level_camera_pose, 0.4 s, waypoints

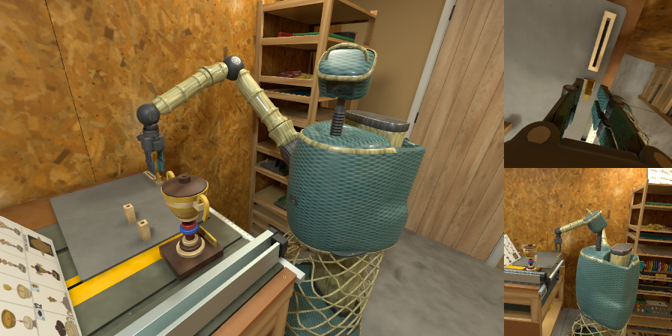R -405 429 914, 1 100 0, 70 0 71, 26. Base. Camera 1401, 2 41 91, 100 -4 0
R399607479501600500570500571026 B500500500

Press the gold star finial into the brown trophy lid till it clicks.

R399608479500600500570500571026
